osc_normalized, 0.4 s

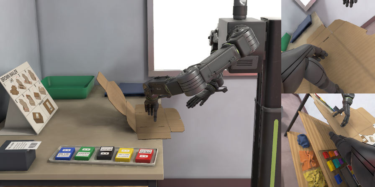R 200 -206 781, 17 15 -97, 75 62 23, 24, tips 47 87 63, 22 121 81, 4 127 88, -15 122 82, -34 103 71. L 450 31 824, -1 0 -100, -7 100 0, 81, tips 12 10 103, 18 -89 104, 3 -90 105, -11 -90 102, -24 -88 86. Base. Camera 437 1910 1425, 4 -97 -25, -100 -4 -2

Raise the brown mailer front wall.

[0.000, 0.000, 0.000, 0.000, 0.000, 0.000, 0.40, 0.000, 0.000, 0.000, 0.000, 0.000, 0.000, 0.000, 0.000, 0.000, 0.000, 0.000, 0.000, 0.000, 0.000, 0.000, 0.005, -0.009, 0.001, -0.006, -0.001, -0.027, -1.00, 0.000, 0.000, 0.000, 0.000, 0.000, 0.000, 0.000, 0.000, 0.000, 0.000, 0.000, 0.000, 0.000, 0.000, 0.000, 0.000, 0.000, 0.000]
